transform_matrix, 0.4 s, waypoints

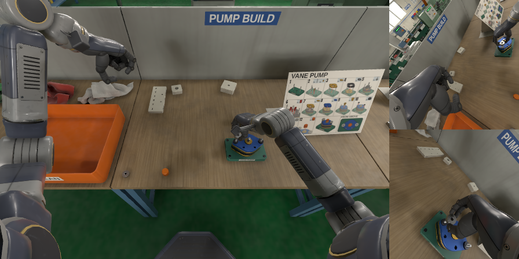R 514 -179 129, 0 1 -100, 96 27 0, 22, tips 16 28 124, 24 66 125, 7 64 125, -10 43 56, -22 42 51. L 543 217 383, 0 -1 -100, -77 64 -1, 17, tips 17 -24 107, 17 -70 108, 6 -44 75, -10 -40 66, -21 -39 59. Base. Head 0 53. Camera 108 0 705, 60 0 -80, 0 -100 0
right matrix: -0.266 0.964 0.001 0.514 0.964 0.266 0.009 -0.179 0.008 0.003 -1.000 0.129; gripper: 0.022; thumb: 0.016 0.028 0.124; index: 0.024 0.066 0.125; middle: 0.007 0.064 0.125; ring: -0.010 0.043 0.056; little: -0.022 0.042 0.051
left matrix: -0.643 -0.766 0.004 0.543 -0.766 0.643 -0.005 0.217 0.001 -0.006 -1.000 0.383; gripper: 0.017; thumb: 0.017 -0.024 0.107; index: 0.017 -0.070 0.108; middle: 0.006 -0.044 0.075; ring: -0.010 -0.040 0.066; little: -0.021 -0.039 0.059
base: 0.000 0.000 0.000
head: -0.001 0.926

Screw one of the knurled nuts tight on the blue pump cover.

right matrix: -0.268 0.963 0.003 0.514 0.963 0.268 0.004 -0.179 0.003 0.004 -1.000 0.124; gripper: 0.007; thumb: 0.017 0.041 0.120; index: 0.023 0.058 0.123; middle: 0.006 0.058 0.122; little: -0.021 0.042 0.051
left matrix: -0.643 -0.766 0.004 0.543 -0.766 0.643 -0.006 0.217 0.002 -0.007 -1.000 0.382; ring: -0.010 -0.040 0.065
